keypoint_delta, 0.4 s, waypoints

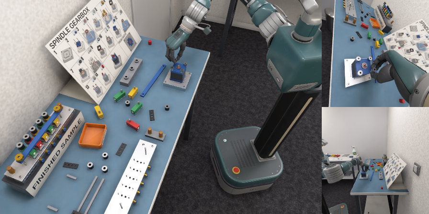R 71 801 901, 0 100 -2, -84 -1 -54, 8, tips 15 36 124, 24 59 125, 6 59 125, -10 42 57, -22 42 52. Base. Camera 915, 0 79 61, 100 0 0

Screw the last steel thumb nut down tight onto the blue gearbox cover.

R507499508484500480497497488t500504499i499498499m500498499r500500500l501499501
